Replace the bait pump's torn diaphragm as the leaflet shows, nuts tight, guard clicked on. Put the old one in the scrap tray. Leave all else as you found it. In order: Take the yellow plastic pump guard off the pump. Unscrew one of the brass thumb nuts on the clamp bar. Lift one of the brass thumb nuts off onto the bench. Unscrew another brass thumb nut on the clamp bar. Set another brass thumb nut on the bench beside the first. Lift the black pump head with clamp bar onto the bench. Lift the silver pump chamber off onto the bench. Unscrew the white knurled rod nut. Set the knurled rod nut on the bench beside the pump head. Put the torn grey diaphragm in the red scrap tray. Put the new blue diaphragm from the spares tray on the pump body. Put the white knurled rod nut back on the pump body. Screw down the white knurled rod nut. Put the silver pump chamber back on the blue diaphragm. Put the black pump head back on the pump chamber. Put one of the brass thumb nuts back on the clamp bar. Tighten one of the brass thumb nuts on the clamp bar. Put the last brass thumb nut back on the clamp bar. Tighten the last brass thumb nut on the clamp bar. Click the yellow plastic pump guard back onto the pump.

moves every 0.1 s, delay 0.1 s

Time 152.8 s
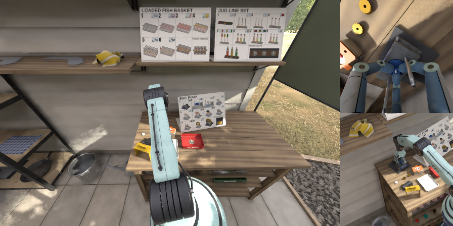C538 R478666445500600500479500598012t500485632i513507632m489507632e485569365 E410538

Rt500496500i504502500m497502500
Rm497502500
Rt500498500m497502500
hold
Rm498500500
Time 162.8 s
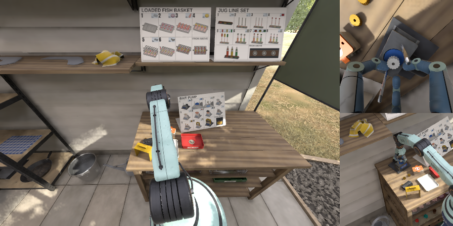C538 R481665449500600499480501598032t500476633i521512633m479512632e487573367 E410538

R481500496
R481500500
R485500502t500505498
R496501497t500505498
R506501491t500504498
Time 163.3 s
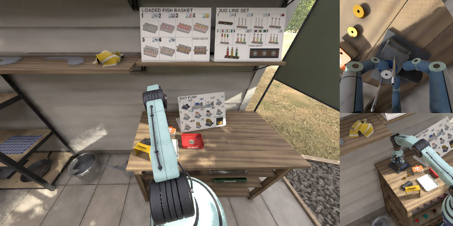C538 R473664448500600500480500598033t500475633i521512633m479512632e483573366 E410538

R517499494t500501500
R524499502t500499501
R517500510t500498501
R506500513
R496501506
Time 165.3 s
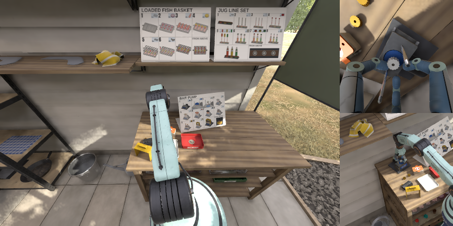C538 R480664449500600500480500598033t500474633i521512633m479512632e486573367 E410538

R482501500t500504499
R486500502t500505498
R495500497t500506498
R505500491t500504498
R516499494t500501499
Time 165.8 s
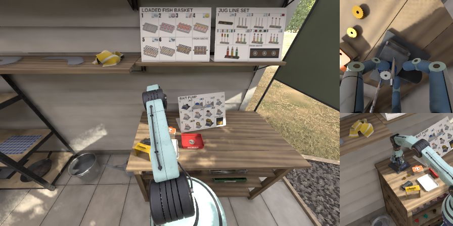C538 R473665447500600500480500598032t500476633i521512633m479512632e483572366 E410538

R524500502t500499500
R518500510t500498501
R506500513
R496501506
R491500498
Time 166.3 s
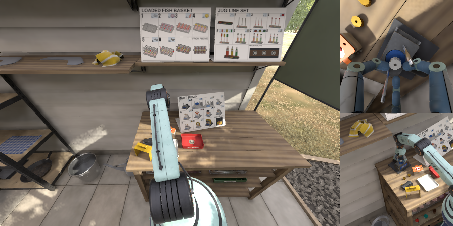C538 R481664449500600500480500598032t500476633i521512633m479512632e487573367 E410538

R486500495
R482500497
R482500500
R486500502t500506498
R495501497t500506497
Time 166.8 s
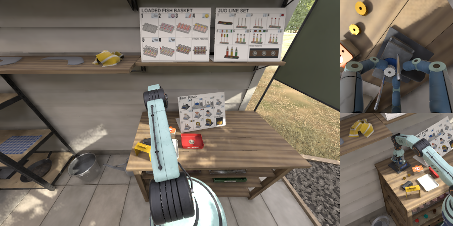C538 R475664448500600500480500598034t500472634i521512633m479512632e484572367 E410538

R504500491
R516499494
R524500502t500499501
R519501510
R506500513t500498501
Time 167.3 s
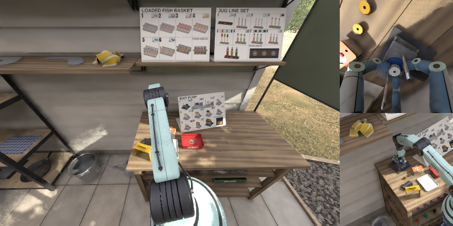C538 R479664447500600500480500598031t500477632i521512633m479512632e485569366 E410538

R496500506t500499500
R491500498
R486500495
R482500496
R482500500t500504499
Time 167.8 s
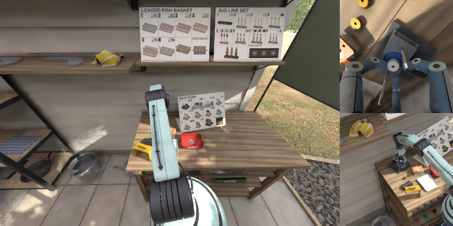C538 R478664448500600500480500598034t500473634i521512633m479512632e485572367 E410538

R485500502t500505498
R495500497t500506498
R504500490
R511500491t500501500
R513500495t500499501
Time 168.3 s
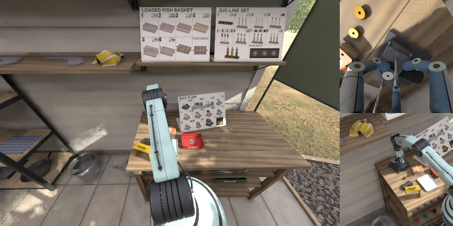C538 R474665446500600500480500598031t500477632i521512633m479512632e483570365 E410538

R509500498
Rt500498500
Rt500499500
hold
R501500501
R506500504
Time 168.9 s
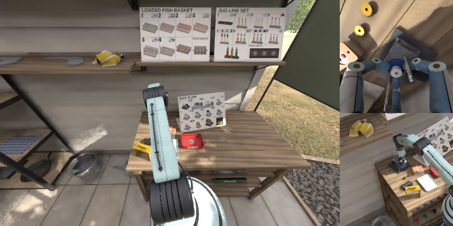C538 R478664445500600500480500598032t500476633i521512633m479512632e484568365 E410538

R511500508
R509500511
R503500513
R496500506
R492500498
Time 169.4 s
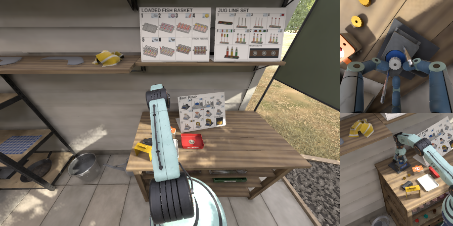C538 R481664449500600500480500598032t500476633i521512633m479512632e487573367 E410538

R486500495
R482500496
R481500500
R485501502t500505498
R495501497t500506498
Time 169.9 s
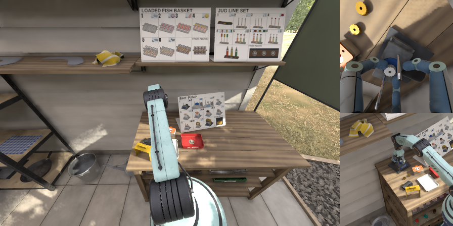C538 R475664448500600500480500598034t500472634i521512633m479512632e484572367 E410538

R505500491t500504498
R517499494t500501500
R524500502t500499500
R518500510t500498501
R506500513
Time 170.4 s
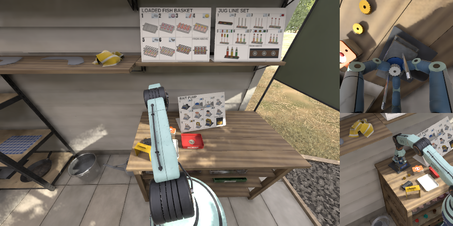C538 R479664447500600500480500598031t500477632i521512633m479512632e486570366 E410538

R496500506
R491500498
R486500495
R482500496t500502499
R481501500
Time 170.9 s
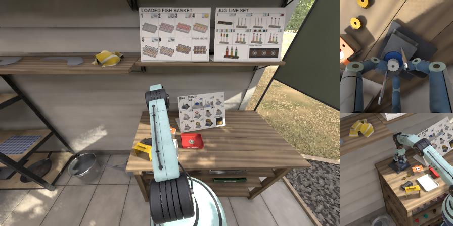C538 R478664449500600500480500598034t500472634i521512633m479512632e485572367 E410538

R485501502t500506498
R495500497t500506498
R505500491t500504498
R517499494t500500499
R524500502t500499500
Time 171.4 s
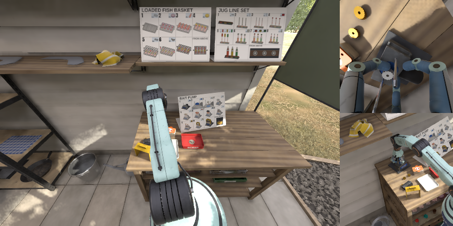C538 R474665446500600500480500598031t500478632i521512633m479512632e483570365 E410538

R517500510t500498501
R506500513
R497501506
R491501498
R486500495
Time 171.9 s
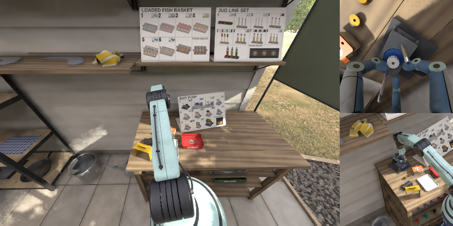C538 R481665450500600500480500598032t500475633i521512633m479512632e487573367 E410538

R482500496
R481500500t500504499
R485501502t500506498
R495501497
R505500491t500504498
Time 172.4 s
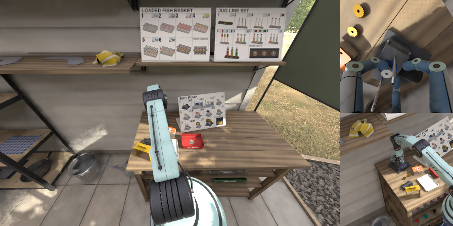C538 R473665448500600500480500598033t500474633i521512633m479512632e483573366 E410538

R517499495t500500499
R523499503t500499501
R513500508t500498501
R498501507
R488501503
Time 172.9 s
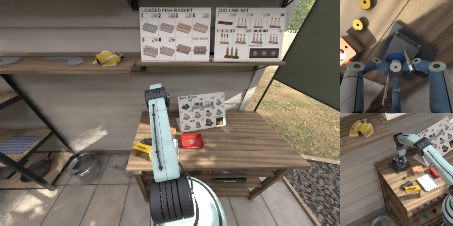C538 R480664448500600500480500598032t500476633i521512633m479512632e486571366 E410538

R484500500
R483500500t500504499
R486501502t500506498
R494501497t500506498
R504500491t500505498
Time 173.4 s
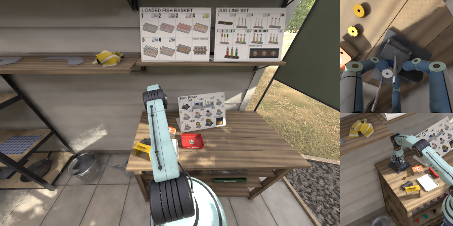C538 R474664448500600500480500598033t500474634i521512633m479512632e483573367 E410538

R516499495t500502499
R523500504t500499500
R514500508
R499500507
R488500502
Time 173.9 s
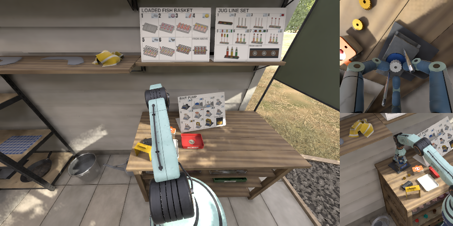C538 R480664448500600500480500598032t500476632i521512633m479512632e486571366 E410538

R483500499t500501500
R482500501t500503499
R486501502t500505499
R495501497t500506498
R505500491
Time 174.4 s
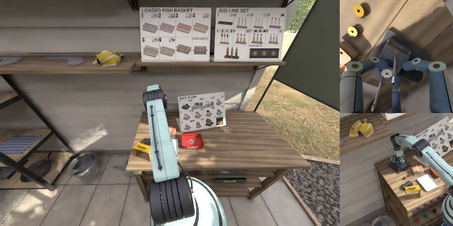C538 R474664448500600500480500598033t500474633i521512633m479512632e483573366 E410538

R516499495t500501500
R523500503t500499500
R513500508
R499500507t500499500
R488500503
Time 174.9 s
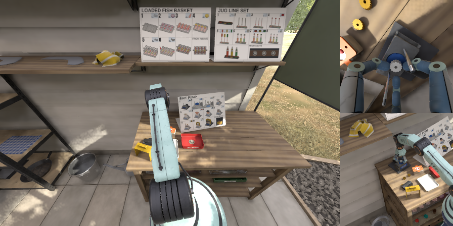C538 R480664448500600500480500598032t500476632i521512633m479512632e486571366 E410538

R483500500
R482501501t500504499
R486501502t500506498
R495500496t500506498
R504500491t500505498
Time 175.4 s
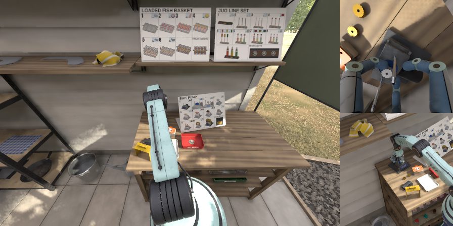C538 R474665448500600500480500598033t500474634i521512633m479512632e483573367 E410538

R516499495t500502499
R523500504t500499500
R514501508
R499501507t500499500
R488500502
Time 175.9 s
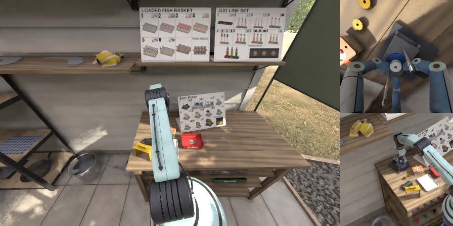C538 R480665448500600500480500598032t500476632i521512633m479512632e486571366 E410538

R483499499
R483500501t500504499
R485500502
R494500497t500506498
R504500490500499500500
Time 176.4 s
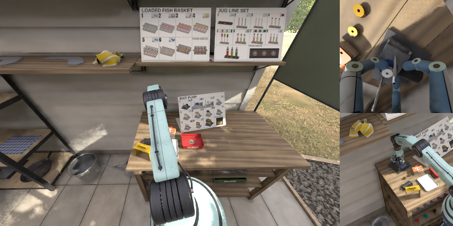C538 R473664448500600500480500598033t500474633i521512633m479512632e483573366 E410538

R511500490500495500500t500501500
R513501495500491500500t500499501
R509501499500487500500
R503501500500486500500t500499500
R500501500500491500500
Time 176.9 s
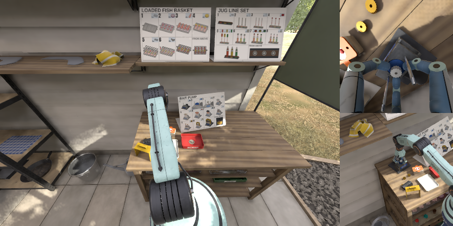C538 R478665445500600500468500595031t500476633i521512633m479512632e484568365 E410538

hold
hold
hold
Rt500505500i495497500m504498501
hold
Rm504498500
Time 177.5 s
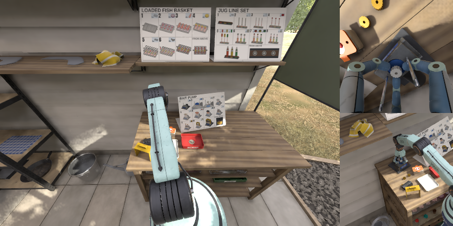C538 R478665445500600500460500592028t500478633i519511633m480511633e484568365 E410538

Rt500504500i495497500m505497500
Ri495497500m505497500
Rt500499500i499500500m502499500
Rt500504496i492495494m508495494
Rt500511492i484491486m515491487
Rt500515489i479488481m521488481
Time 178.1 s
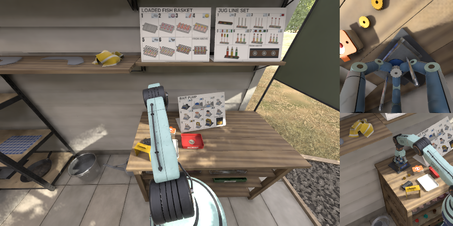C538 R478665445500600500460500592020t500481633i515508633m484509633e484568365 E410538

Rt500514491i480489483m520489483
R501498500500511500500i481489484
R501498500500530500500
R500498500500533500500
R500498500500518500500m518487485
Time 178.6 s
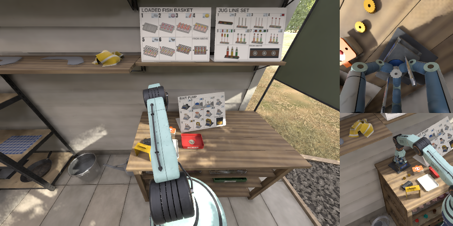C538 R478665445500600500481500598016t500483631i514507631m486509631e484568365 E410538

Rt500507496i489495493m510493493
Rt500500499i499500500m501500500
Rt500498500i501501500m498501500
R500499499t500496500i503502500m497502500
Rt500494500i506504499m495502499
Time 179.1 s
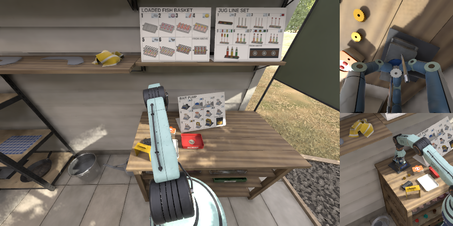C538 R478665445500600500496500600020t500482632i516507633m485510632e484568365 E410538

Ri506505500m494502500
Rt500497501i504503500m496501500
hold
hold
hold
R500499500500491500500
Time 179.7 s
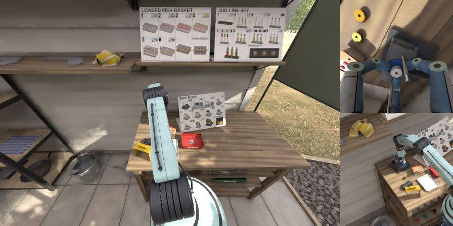C538 R478665445500600500496500600032t500476632i521512632m479513632e484568365 E410538

R501498501500483500500
R506499505500488500500
R510500508500496500500
R504500509
R495500507
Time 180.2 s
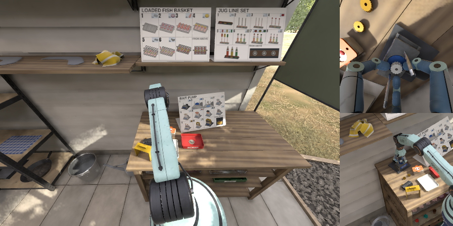C538 R480664447500600500480500598032t500476633i521512632m479513632e486570366 E410538

R488501502
R484500499
R482500500
R484500502t500505498
R494500497t500506498
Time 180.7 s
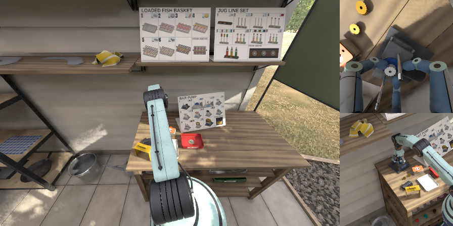C538 R475664448500600500480500598035t500472634i521512632m479513632e484572367 E410538

R505500491
R517499495t500501500
R523500504t500499500
R513501508t500498500
R499501507t500499500
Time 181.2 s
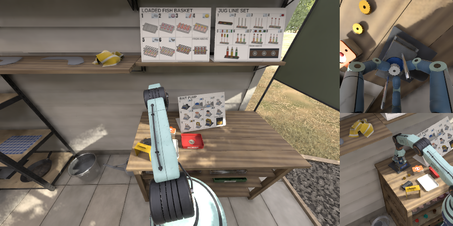C538 R479664447500600500480500598032t500476633i521512632m479513632e485570366 E410538

R488500502
R484499499
R483500501t500504499
R485500502
R494500496t500506498
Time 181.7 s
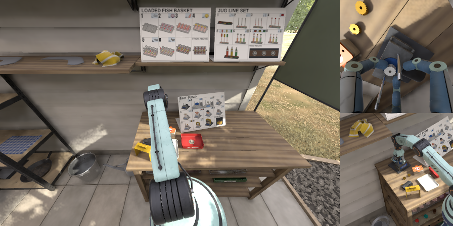C538 R475664448500600500480500598035t500472634i521512632m479513632e484572367 E410538

R504500490500499500500t500505498
R511500491500495500500t500501499
R513501495500491500500t500499500
R509501499500487500500
R503501500500486500500
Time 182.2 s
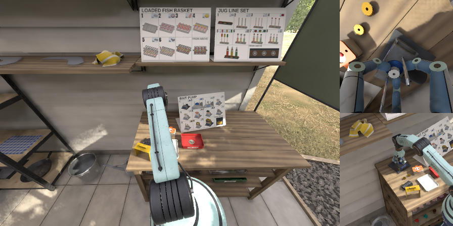C538 R477665445500600500473500596031t500477632i521512632m479513632e484568365 E410538

R500501500500491500500
R500500500500497500500
R500500500
hold
Rt500505500i496498500m504497500
hold
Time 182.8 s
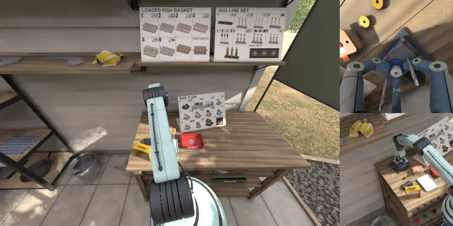C538 R478665445500600500460500592032t500476632i521512632m479513632e484568365 E410538

Ri496498500
Rt500503500i496498500m504498500
Rt500503500i496498500m504498500
Rt500498500i496498500
Rt500499500i499500500m500499500
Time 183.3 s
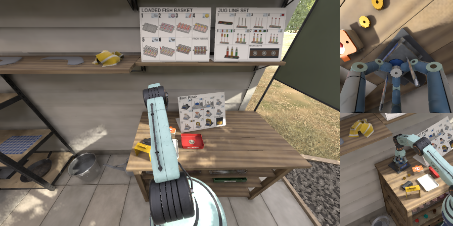C538 R478665445500600500460500592021t500482633i516509633m484509633e484568365 E410538

Rt500505497i492496495m508495495
Rt500513493i485491488m516491488
Rt500516489i480488482m521488482
R500500500500503500500i481489483
R500499500500520500500t500510493i485491488m515491488
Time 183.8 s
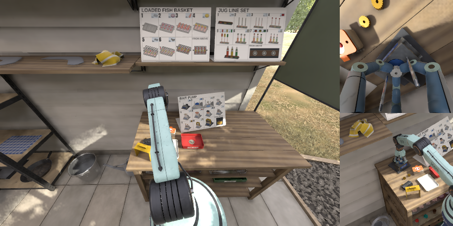C538 R478665445500600500461500592016t500483631i514508631m486508631e484568365 E410538

R500499500500536500500t500509495i487492491m513492491
R500499500500528500500i486494491
Rt500507496i489496493m509492493
Rt500502499i495499498m503497498
Rt500499500i500501500m499500500
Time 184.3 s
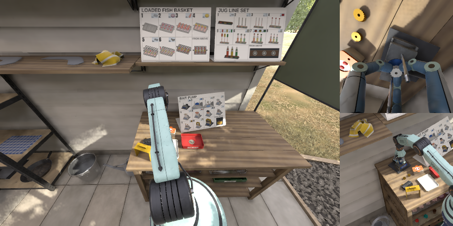C538 R478665445500600500496500600018t500483632i516507632m486510632e484568365 E410538

Rt500497500i502502500m497501500
Rt500495499i503502499m496502499
Rt500494500i505504500m494502500
hold
Rt500498501m496500501
Ri501502501
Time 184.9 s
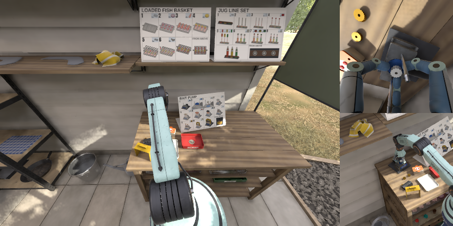C538 R478665445500600500496500600031t500476632i521511632m480513632e484568365 E410538

hold
hold
R500500500500479500500
R500500500500462500500t500505500i496498500m504498500
R500500500500472500500
Rt500505500i495497500m504498500
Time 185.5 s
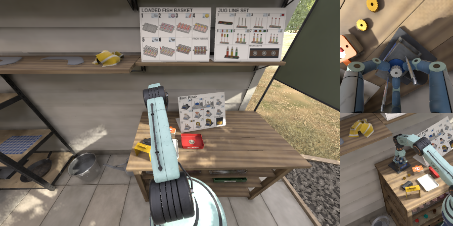C538 R478665445500600500463500593029t500478632i520511633m480511632e484568365 E410538

Rt500503500i495497500m504498500
Rt500503500i496497500m504498500
Rt500500501i495497500m504498500
Rt500501499i496497497m504498498
Rt500508494i488493490m512493491
Rt500514490i481489483m518489484
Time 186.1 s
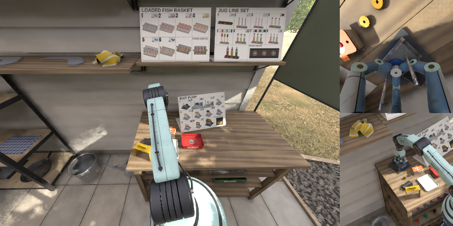C538 R478665445500600500460500592019t500482633i515508633m484509633e484568365 E410538

Rt500514490i480489482m520489483
R500499499500503500500i480489484
R500499499500520500500i481490484m518489485
R500498500500536500500
R500498500500528500500
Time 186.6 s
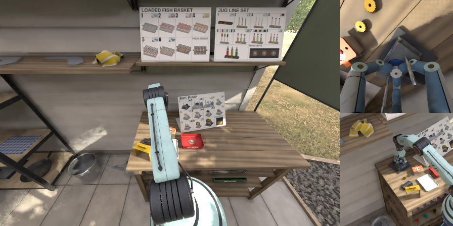C538 R478665445500600500479500598016t500484631i514507631m486509631e484568365 E410538

Rt500510494i484493489m514490490
Rt500503498i494498497m505496497
Rt500499500i500501500m499500500
Rt500497500i502502500m497501500
Rt500495499i503503499m496502499
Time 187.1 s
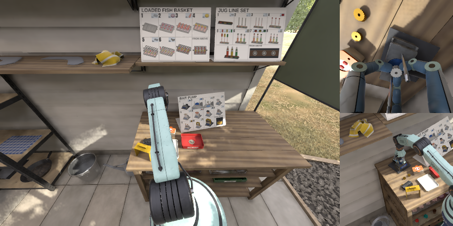C538 R478665445500600500496500600020t500482632i516507632m485510632e484568365 E410538

Rt500494501i505505500m494502500
hold
Rt500498501i503503501
Rm499500501
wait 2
R500500500500480500500
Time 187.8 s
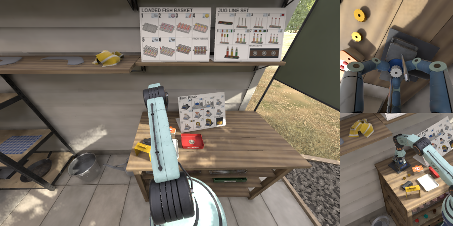C538 R478665445500600500496500600032t500476632i521512633m479512632e484568365 E410538

R500500500501462500500t500505501i496498500m504497500
R500500500501471500500
R500500500500489500500t500505500i495498500m504498500
Rt500504500i495498500m505498500
Rt500503500i496498500m505498500
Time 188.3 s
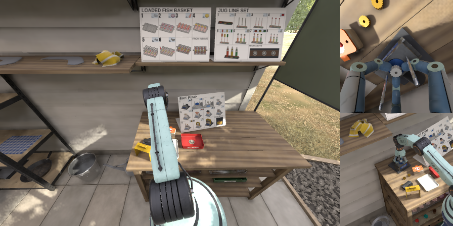C538 R478665445500600500460500591024t500480633i518510633m483510633e484568365 E410538

Rt500498500i496497500m502499500
Rt500502498i496497497m504497497
Rt500509494i488493491m512493491
Rt500515490i482490484m519489484
Rt500511493i486492489m515492489
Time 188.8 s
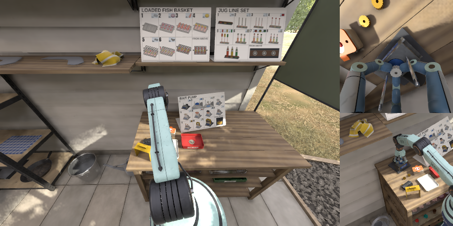C538 R478665445500600500460500592017t500482632i514508632m485508632e484568365 E410538

R500499499500504500500
R499499499500521500500t500509494
R499499500500536500500t500510494i485491489m515491489
R500499500500527500500t500512493i483491487m516488487
Rt500509494i485494490m512490490
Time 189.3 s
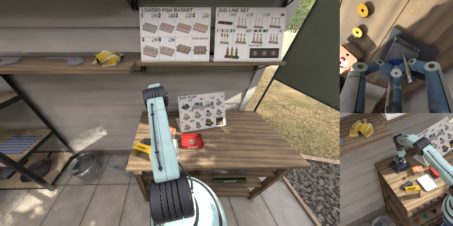C538 R478665445500600500492500600017t500483631i516506631m488511632e484568365 E410538

R499499499t500503498i494499497m503496497
Rt500499500i500502500m498500500
Rt500497500i502503500m496501500
Rt500495500i503503500m495501500
Rt500493500i505505500m493501500
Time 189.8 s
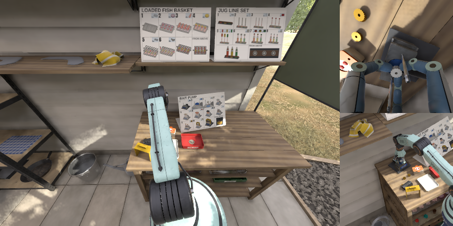C538 R478665445500600500496500600022t500481632i517507632m485513632e484568365 E410538

Rt500496500i504504500m493500500
Rt500498501i502503501m496500501
hold
hold
R500500500500480500500
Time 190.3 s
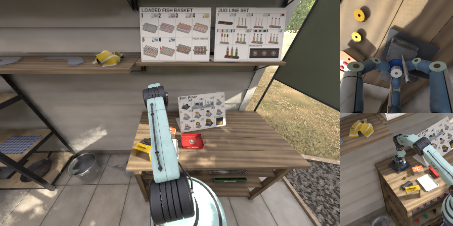C538 R478665445500600500496500600033t500476633i521512633m479513633e484568365 E410538

R500500500500462500500t500506500i495498500m504497500
R500500500500472500500
Rt500506500i495497500m505497500
Rt500504500i495497500m505497500
Rt500503500i496497500m505497500
